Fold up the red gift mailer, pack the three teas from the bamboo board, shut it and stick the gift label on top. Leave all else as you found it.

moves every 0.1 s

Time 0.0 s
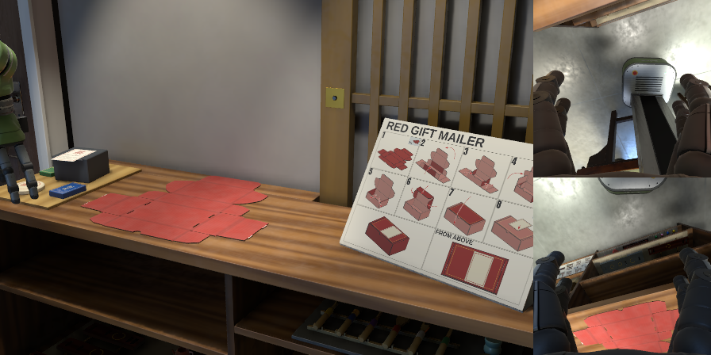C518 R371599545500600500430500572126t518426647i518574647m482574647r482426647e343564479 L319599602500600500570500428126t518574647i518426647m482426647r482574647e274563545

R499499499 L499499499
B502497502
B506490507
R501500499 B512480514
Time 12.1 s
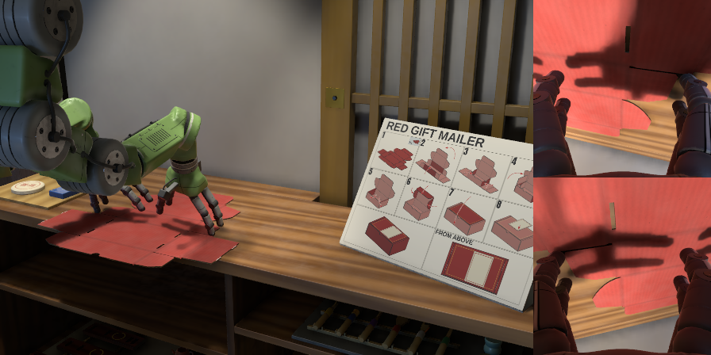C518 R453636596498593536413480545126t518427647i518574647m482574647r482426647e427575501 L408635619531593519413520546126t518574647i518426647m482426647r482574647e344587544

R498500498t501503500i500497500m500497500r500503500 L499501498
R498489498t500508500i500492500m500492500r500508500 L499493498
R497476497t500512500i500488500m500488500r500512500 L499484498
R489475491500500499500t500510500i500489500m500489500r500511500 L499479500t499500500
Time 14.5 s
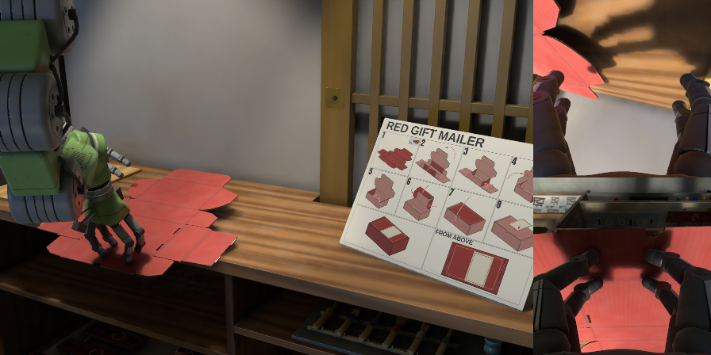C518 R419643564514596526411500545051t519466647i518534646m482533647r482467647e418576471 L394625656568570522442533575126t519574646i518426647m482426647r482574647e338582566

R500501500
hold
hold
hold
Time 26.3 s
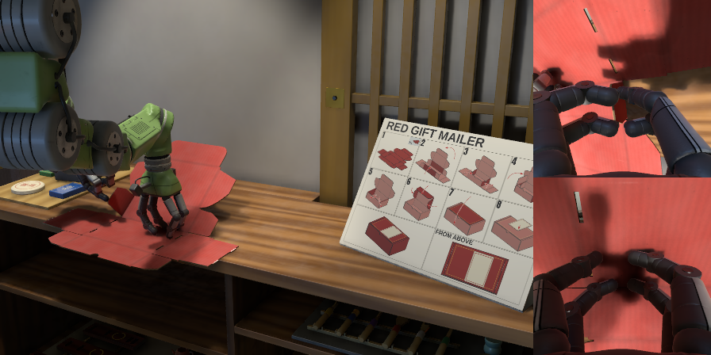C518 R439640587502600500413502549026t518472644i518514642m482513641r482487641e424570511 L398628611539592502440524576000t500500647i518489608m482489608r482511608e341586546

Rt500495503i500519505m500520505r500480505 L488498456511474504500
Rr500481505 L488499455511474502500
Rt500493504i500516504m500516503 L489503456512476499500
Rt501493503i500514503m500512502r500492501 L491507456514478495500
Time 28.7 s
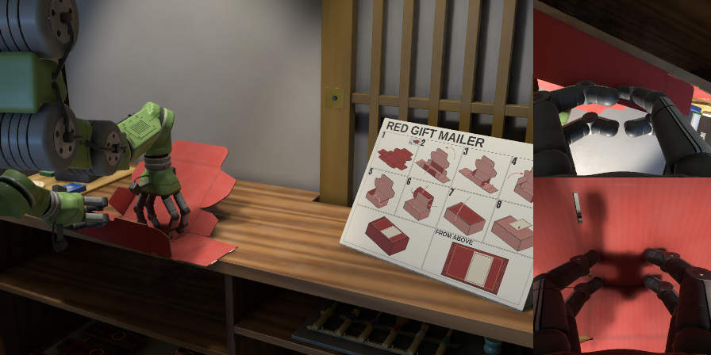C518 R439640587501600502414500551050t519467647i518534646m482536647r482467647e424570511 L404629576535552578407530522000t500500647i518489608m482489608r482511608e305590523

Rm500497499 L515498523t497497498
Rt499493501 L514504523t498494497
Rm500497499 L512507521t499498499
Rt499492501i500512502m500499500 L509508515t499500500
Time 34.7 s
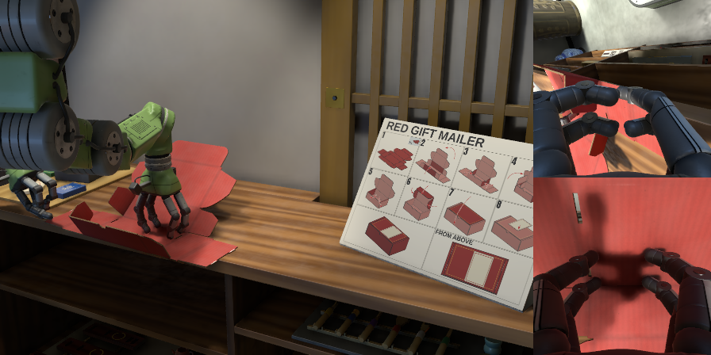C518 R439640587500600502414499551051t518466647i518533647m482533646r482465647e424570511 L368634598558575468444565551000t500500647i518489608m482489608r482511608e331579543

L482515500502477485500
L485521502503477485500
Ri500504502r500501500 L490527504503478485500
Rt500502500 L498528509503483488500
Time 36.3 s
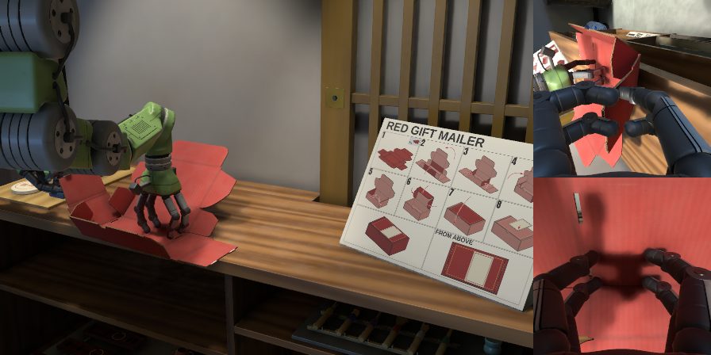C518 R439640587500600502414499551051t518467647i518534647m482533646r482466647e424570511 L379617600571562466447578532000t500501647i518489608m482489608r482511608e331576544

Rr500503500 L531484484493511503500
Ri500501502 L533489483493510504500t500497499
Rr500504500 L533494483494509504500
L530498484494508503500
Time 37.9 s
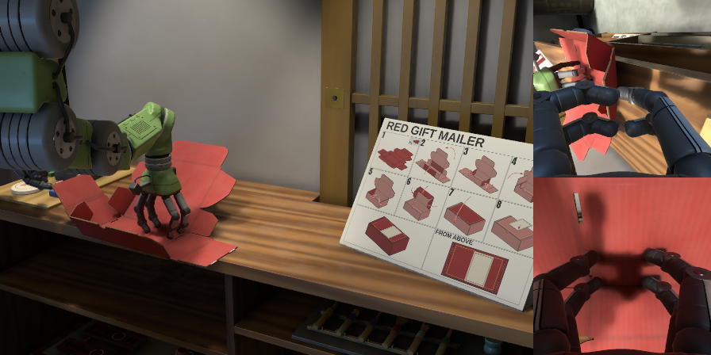C518 R439640587500600502414499551051t518467647i518534647m482533646r482467647e424570511 L365618610561572468443569545000t500500647i518489608m482489608r482511608e329573552

Ri500498502 L477478524506518519500
Re498507497 L486485516504512512500e504470521
L496494506502505505500
hold
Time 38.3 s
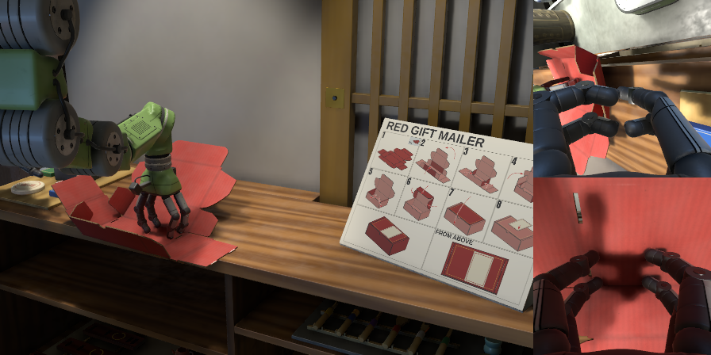C518 R439640587500600502414499551051t518467647i518534647m482533646r482467647e424571511 L359613616546581464441558557000t500500647i518489608m482489608r482511608e330562561

hold
hold
Lt503511504i500497511m500497511r500503511
Rr500504499 Lt507533508i500480531m500480531r500520531
Ri500498501 Lt512555504i500454537m500454537r500546537
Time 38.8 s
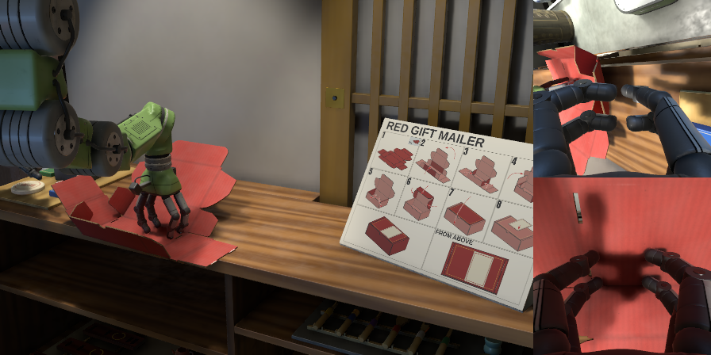C518 R439640587500600502414499551051t518467647i518534647m482533646r482468647e424571511 L359613616545582464441558557013t503513651i518484622m482484622r482516622e331562561

Lt512557497i500445525m500445525r500555525
Rr500498500 Lt509537494i500461508m500461508r500539508
Rr500497501 Lt506521494i500480500m500481500r500520500
Ri500498502r500497501 Lt504509496i500491498m500491498r500509498
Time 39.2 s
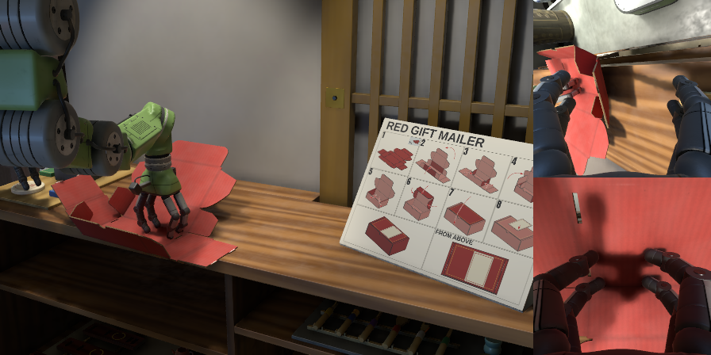C518 R439640587500600501414499551051t518466647i518533646m482533646r482469646e424570511 L359613616545582464441558557123t516569649i518431648m482431647r482569647e331562561

Lm500495499r500505499
Rt500504500r500498500 Lt501502499
R500513494r500497500 L503499500501501501500t501495500i500502500m500503500r500497500
R500502494 L516496499506509502500t500493500i500505500m500506500r500495500
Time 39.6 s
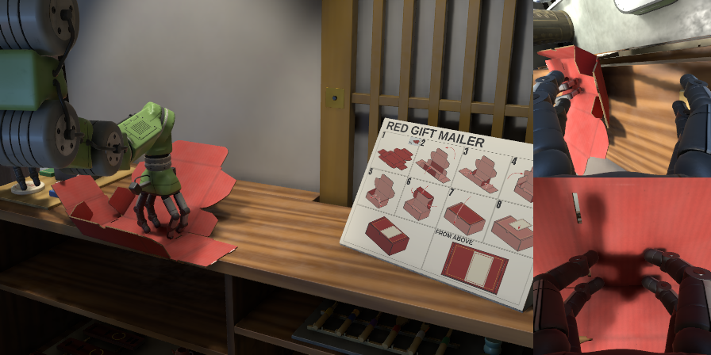C518 R439640587500600502414499551051t518466647i518533646m482533646r482468646e424571511 L360613616545582465441557557126t518573647i518427646m482427646r482573647e331562561

R500489494 L529491498511518504500i500505500r500495500
R502477495501499499500t501500500 L535489497513523505500t500497500i500505500m500505500r500496500
R504469494503497500500t500498500i500500499r500501500 L535488495514524505500t500497500i500505500m500505500r500495500
R508469490504494502500 L534490493514523505500i500505500m500505500r500495500
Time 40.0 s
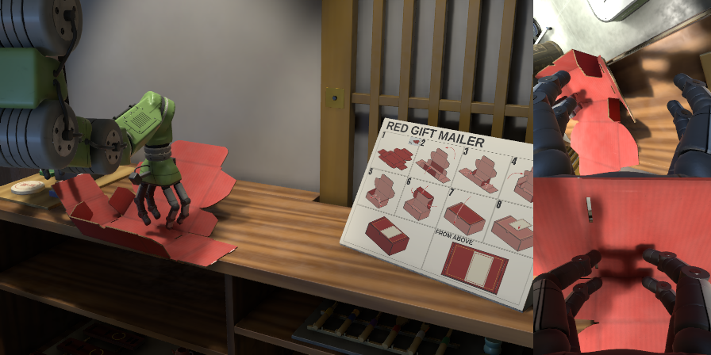C518 R439632586500600503413499549047t519469647i518531648m482533646r482466646e423569508 L373610616529591469460541582116t518566647i518434647m482435647r482566647e338562560

R512469487505491503500i500502499 L534492491513523504500t500498500i500504500m500505500r500496500
R515471486506490504500t500499500 L535496488513524503500t500498500i500504500m500505500r500496500
R517475487506489505500 L536500485512524502500t500497500i500504500m500505500r500496500
R519480488507488505500 L536503481511524502500t500497500i500504500m500505500r500496500
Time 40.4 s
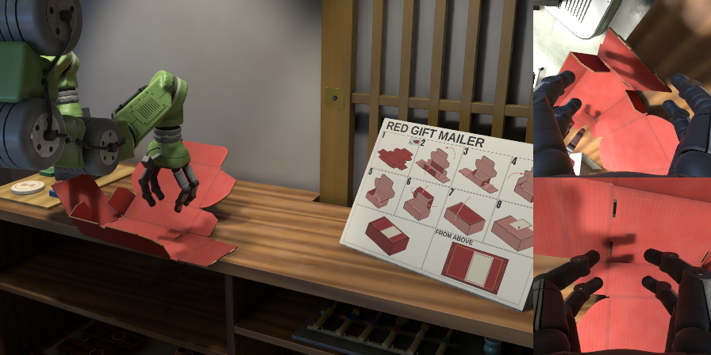C518 R445619581493599511407490535050t519468647i518533647m482533646r482467646e425567501 L388608611514597479490522597107t518563647i518439647m482441647r482561647e346566557

R521486489508487505500 L536505478511524502500t500496500i500504500m500505500r500496500
R523494491509487505500 L536508475511525501500t500496500i500505500m500505500r500496500
R525500493510486505500 L535509474510525501500i500505500m500505500r500496500
R527505495510485506500 L534511474510524501500t500497500i500505500m500505500r500496500
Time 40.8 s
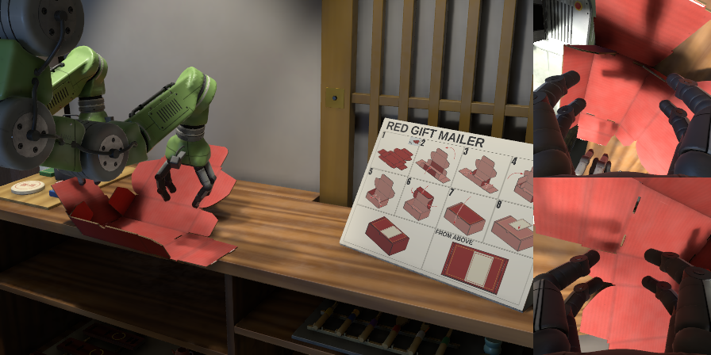C518 R455616577482596522403479514050t519467647i518533647m482533646r482467646e428568497 L403611602506599492526507596097t518558647i518445647m482447647r482556647e352573551

R528509496510485506500 L532513476509522501500t500497500i500505500m500505500r500495500
R528511496511486505500 L525522481507517501500t500496500i500505500m500505500r500495500
R528512496511486505500 L517531487505512500500t500496500i500505500m500505500r500495500
R527511497511485505500 L507541493t500496500i500505500m500505500r500495500
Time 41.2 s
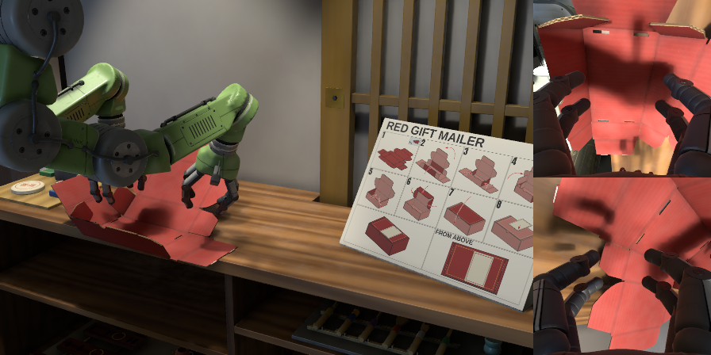C518 R467620576468589531405470489050t519467647i518533647m482533646r482467646e436570499 L414621594503600502551497586087t518554647i518450647m482453647r482551647e356581546

R525510497510486504500 L501544498501502499500t500496500i500505500m500505498r500495500
R515506498507492502500 L498529500t500496500i500505499m500505496r500495500
L498510500t500496500i500505497m500505493r500495498
Lt500496500i500505495m500505494r500495497
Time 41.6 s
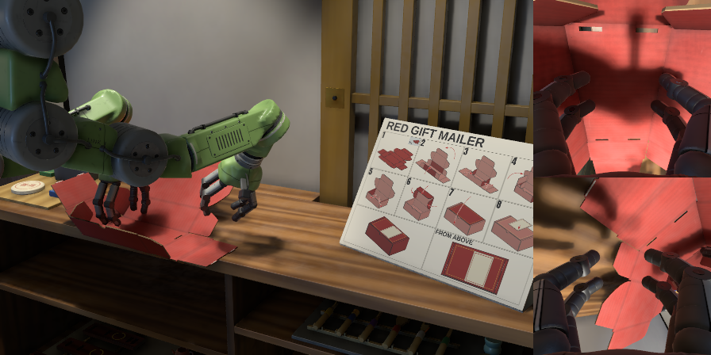C518 R474623576459584535409468473050t519467647i518533647m482533646r482467646e443570501 L415633594503600502553496585076t518549647i518457646m482460642r482545646e354586544

Lt500496499i500505493m500504493r500494493
Lt500496499i500504493m500504493r500495493
L499500500t500495496i500504493m500504493r500496493
L498500500t500494493i500504493m500504494r500496493
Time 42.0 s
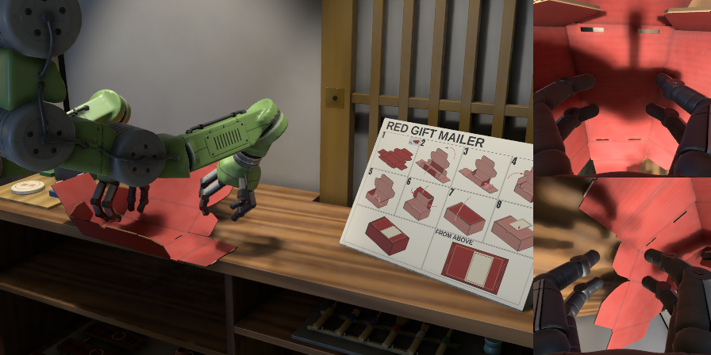C518 R474623576460584535409468473050t519467647i518533647m482533646r482467646e442571501 L415633593504600502552496585063t518543645i518464637m482466634r482537638e354586544

R499500500 Li500505493m500505497r500496493
R498500500500499500500 L498500499t500495493i500505496m500505499r500496494
Lt500495494i500505498m500505500r500495497
Lt500495494i500504500m500505500r500495499
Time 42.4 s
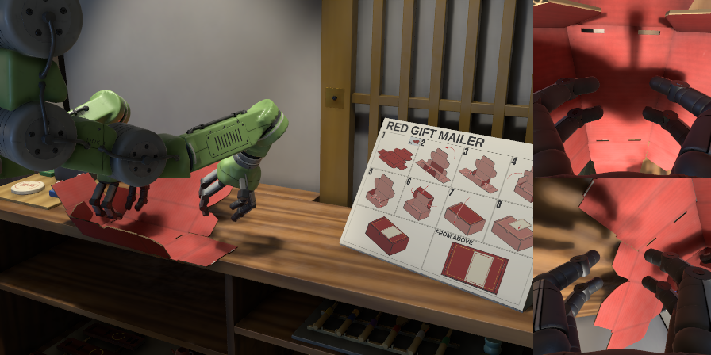C518 R474623576459584535409468473050t519467647i518533647m482533646r482467646e443570501 L415633593504600502552496585050t518536636i518470631m482472631r482532631e354586544

Lt500496495i500505500m500505500r500495500
Lt500496496i500505500m500505500r500495500
Lt500496498i500505500m500505500r500495500
Lt500496499i500505500m500505500r500495500
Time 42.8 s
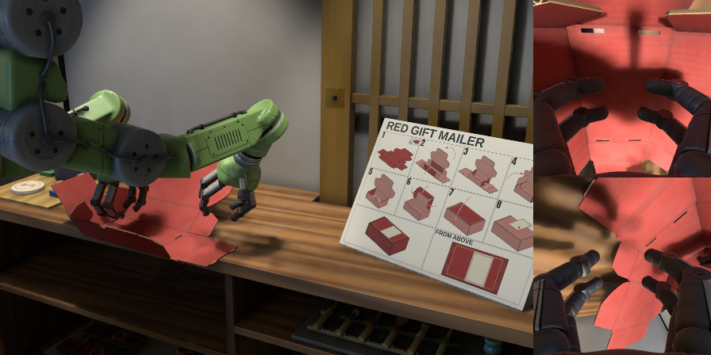C518 R474623576459584535409468473050t519467647i518533647m482533646r482467646e443570501 L415633593503600502552496585039t518530631i518475631m482478631r482526631e354586544

Rt500503501i500499500m500500501r500501501 Lt500495500i500505500m500505500r500495500
R499499499t500519503i500498504m500500504r500500505 Lt500494500i500505500m500505500r500495500
Rt500541501i500485507m500487507r500513508 Lt500495500i500505500m500505500r500495500
Rt500557490i500479507m500479507r500520507 Lt500495500i500505500m500505500r500495500
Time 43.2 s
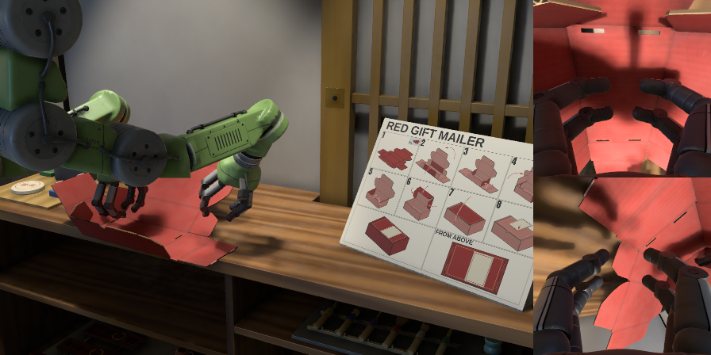C518 R474623576459584535409468473029t519486650i518531651m482532651r482468651e443570501 L415633593504600502552496585027t518524631i518481631m482483631r482520631e354586544

Rt500555480i500481504m500478505r500522504 Lt500496500i500505500m500505500r500495500
Rt500532484i500486501 Lt500495500i500505500m500505500r500495500
Rt500520487i500484499 Lt500495500i500505500m500505500r500495500
Rt499516488i500488500m500498499r500502499 Lt500495500i500505500m500505500r500495500
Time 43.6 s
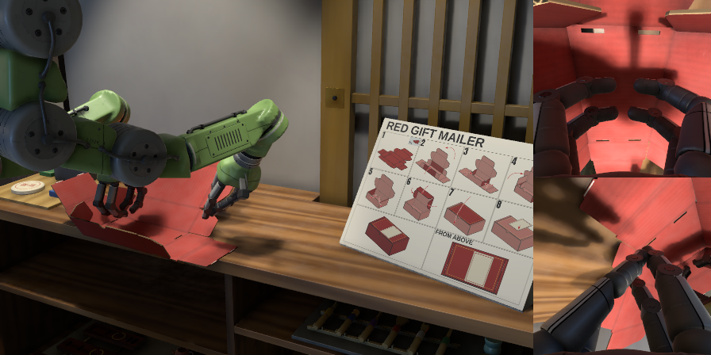C518 R474623576460584535409468473000t519522644i518531657m482512656r482488656e443570501 L415633593504600502552496585015t518518631i518487631m482489631r482514631e354586544

Rt497507494i500479493m500495493r500507493 Lt500495500i500505500m500505500r500495500
Rt489494499i500476476m500495478r500505479 Lt500495500i500505500m500505500r500495500
Rt485480502i500476459m500499462r500501462 Lt500495500i500505500m500504500r500495500
Rt487481501i500485456m500504460r500495461 Lt500495500i500505500r500495500
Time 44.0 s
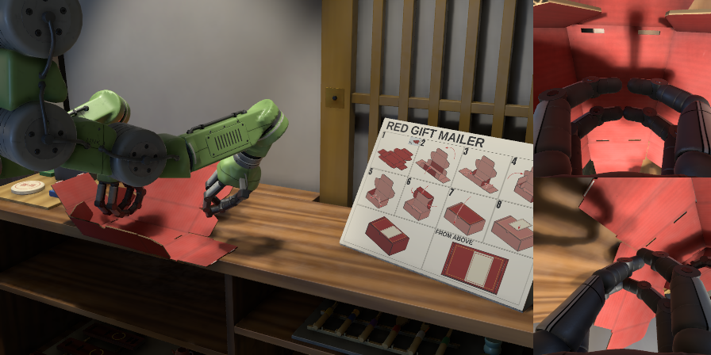C518 R474623576459584535409468473000t508515644i518519642m482506636r482494636e443570501 L415633593504600502552496585003t518512631i518493631m482494631r482508631e354586544

Rt493485501i500494468m500501474 Lt500495500
Rt496492500i500504490m500503491r500497491 Lt500495500r500496499
Rt498496500i500503497m500503497r500498496 Lt500495500
Rt499499501i500500498m500503497 Lt500498498i500505497m500505497r500495497
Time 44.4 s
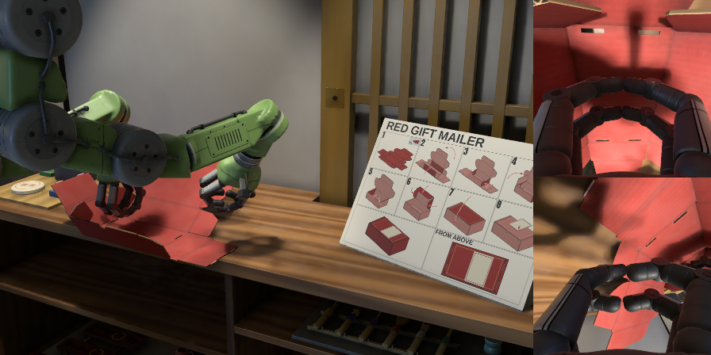C518 R474623576459584535409468473000t500498646i518512611m482510611r482490611e443570501 L415633593504600502552496585000t518507632i518494632m482494632r482507632e354586544

R500503503501499501500 L499505499t500498498r500494497
R502513511504497502500 L498518499
R504521517507495503500t500501500i500500499 L497526499
R505524519508494503500i500499499 L498524500
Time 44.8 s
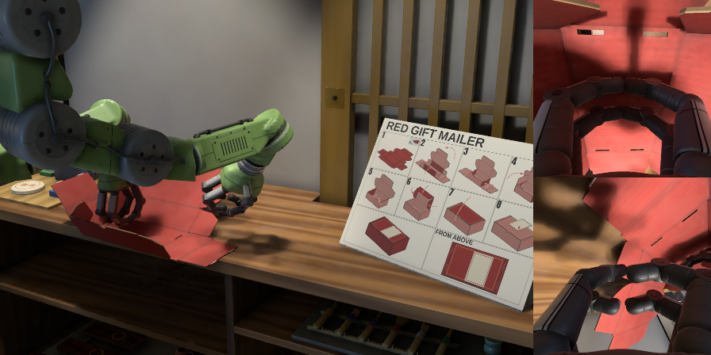C518 R475628580455581537412467467000t500499646i518512609m482511608r482489608e446572504 L414640593503600502552496585000t518507631i518495631m482494631r482506631e353587543

R505524519508495503500 L499518500r500495497
R504524518508495503500 L499514499t500498498i500504497
R497519517507496502500 L498512498t500496497i500507496m500508495r500492495
R485511517504498500500 Lt500488492i500518488m500519487r500480487
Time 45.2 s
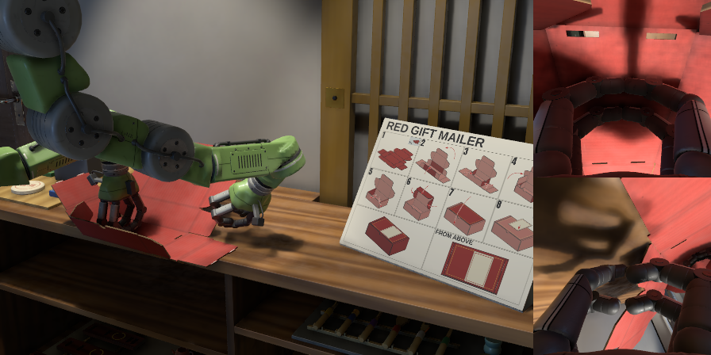C518 R475638588448574542417466456000t500499646i518511609m482511608r482489608e454572511 L414644593504600503552495585000t518507629i518496629m482495629r482506630e353588543

R477503511 L497511499499501501500t500482487i500526479m500527478r500472477
R478495500 Lt500481486i500528477m500529476r500471475
R482488491 Lt500482487i500528478m500529477r500471476
R484486485499500501500
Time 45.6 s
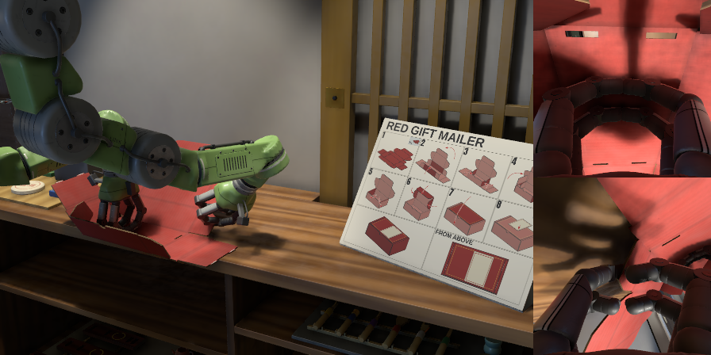C518 R467636589449574543416468456000t500499647i518511609m482511608r482489608e447575508 L414644593504600503553496585000t518505628i518495628m482495629r482505629e353588543

R482487484496501501500t500501500
R478489486493502501500t500502500
R474491493490504500500t500503500
R472492503485507498500t500504499
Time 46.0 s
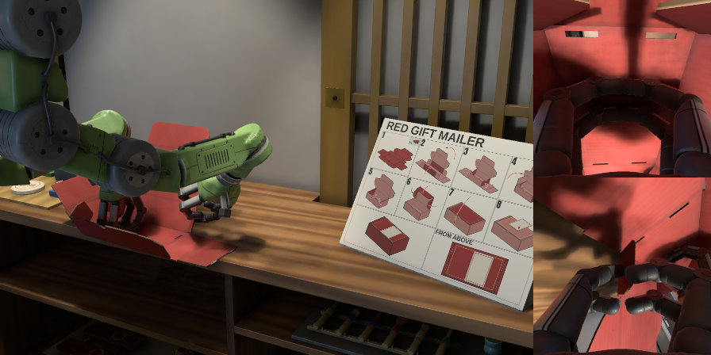C518 R458631583450578538415464463000t500498647i518511609m482511608r482489608e439575502 L414644593504600503553496585000t518505628i518495629m482495629r482505629e353588543

R474495510483512496500 Lt500484488i500526479m500527478r500473478
R477498515485518495500t501503499 Lt500488491i500521484m500522483r500478483
R480503518491521493500 Lt500492494i500516490m500517489r500483489
R483508521498521492500 Lt500496497i500510494m500511493r500489493
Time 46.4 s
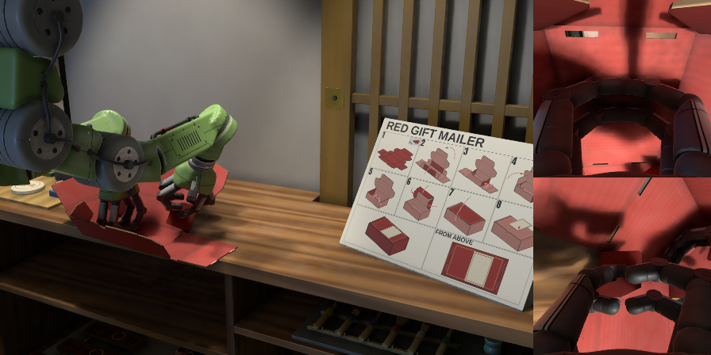C518 R449631588465589531406466492000t500501647i518511609m482511608r482489608e432574502 L414644594504600503553496585000t518505628i518495628m482495629r482505629e353588543

R488510519503516494500t500501499 Lt500501500i500504499m500505498r500496498
R493507512503510496500 Lt500503501i500500501m500501500r500499500
R497504506502505498500 Lt500496497i500509495m500511494r500489494
Rt500499500 Lt500487492i500520487m500521486r500479485
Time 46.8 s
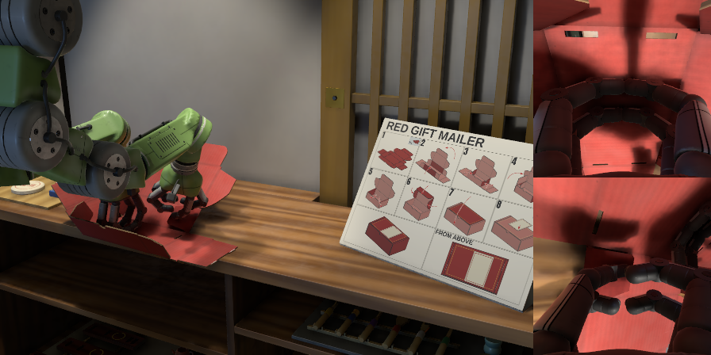C518 R445634593477590538404472507000t500502646i518511609m482511608r482489608e428576500 L414645594504600503553496585000t518508628i518496627m482495628r482506628e353588543

R501499500500499500500 Lt500482487i500526479m500527478r500473477
R505496496499496501500t500498501 Lt500483488r500473478
R513493491497493503500 Li500526480m500528479
R525489484495490505500t499498501 Lt500483489r500472479
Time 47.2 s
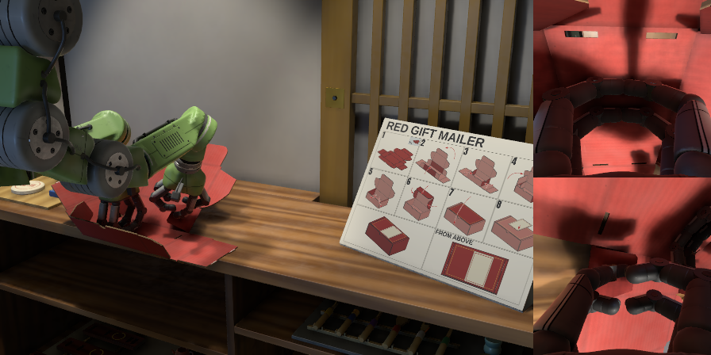C518 R448632591473590535404471503000t501501646i518511609m482511608r482489608e429575501 L414645593504600503553496585000t518506627i518496627m482495628r482505628e353588543

R533489481494492504500t499498501 Lr500472478
R534496484495499501500 Lt501482488m500528478
R524502480494507497500 Li500527479r500472477
R507504469490515493500t500501500 L497510498m500529477
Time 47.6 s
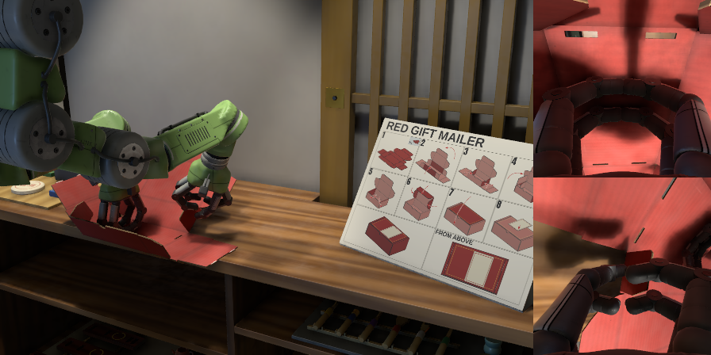C518 R460630583471592528405469503000t500499647i518511609m482511608r482489608e435572502 L414644594504600503553496585000t519505628i518496628m482494629r482505629e353588543

R494504460487521490500 Lt500486490i500523483m500525482r500476481
R489504457486523489500 Lt499490493i500518488m500520487r500481487
R487505457488522488500 Lt499494496i500513493m500514492r500486492
R485505457493521486500 Lt500498499i500506497m500508496r500492496
